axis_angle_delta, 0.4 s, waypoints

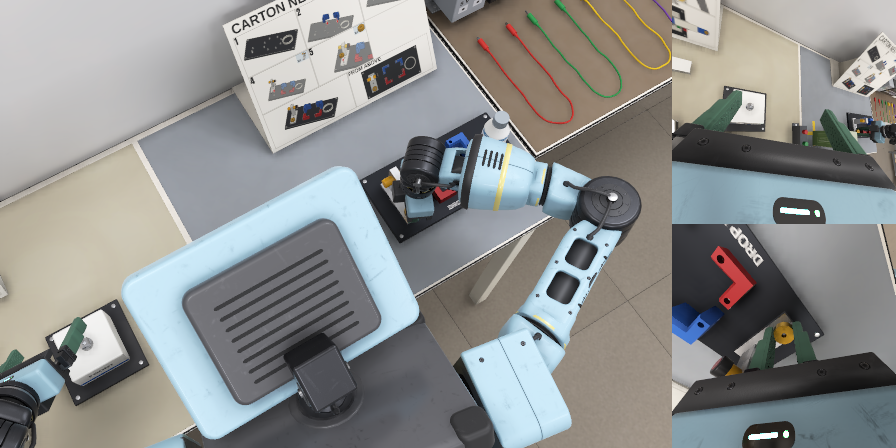R 469 -306 36, 0 0 -100, -96 27 0, 25. L 376 360 288, 73 -25 -64, -1 -93 36, 110. Base. Camera 2 38 1331, 35 -14 -93, -36 -93 0

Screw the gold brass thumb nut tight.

right gripper: 3.7
left position: 0.0 0.0 0.0
base: 0.0 0.0 0.0
